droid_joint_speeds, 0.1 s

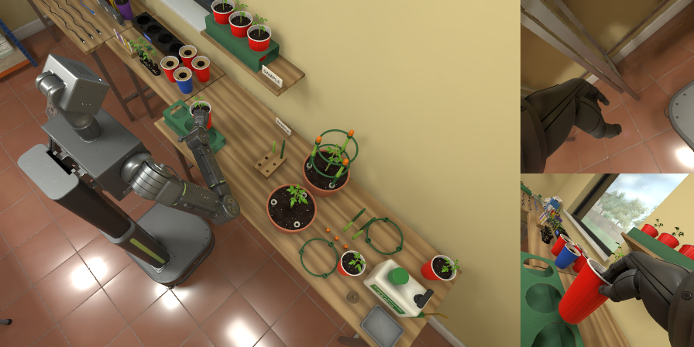R joints 24 36 -56 126 4 -42 37, 446 16 970, 42 37 -83, 62 56 56, 0, tips 13 35 104, 20 44 105, 8 44 106, -9 35 47, -18 35 43. L joints -31 20 -10 74 5 -12 17, 188 289 555, -14 0 -99, -99 1 14, 25, tips 12 -13 105, 12 -66 105, 5 -37 63, -8 -34 56, -18 -33 50. Torso joints 785. Base. Camera -28 -692 2091, 35 27 -90, 64 -76 3

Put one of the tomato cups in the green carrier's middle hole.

[0.12, -0.16, -0.23, -0.25, 0.13, 0.28, -0.20, 1.00, 0.000, 0.000, 0.000, 0.000, 0.000, 0.000, 0.000, 0.000, 0.000, 0.000, 0.000, 0.000, 0.000, 0.000, 0.000, 0.00, 0.00, 0.00, 0.01, -0.01, 0.00, 0.00, 0.68, 0.000, 0.000, 0.000, 0.000, 0.000, 0.000, 0.000, 0.000, 0.000, 0.000, 0.000, 0.000, 0.000, 0.000, 0.000, 0.000, 0.000, 0.000, 0.00]
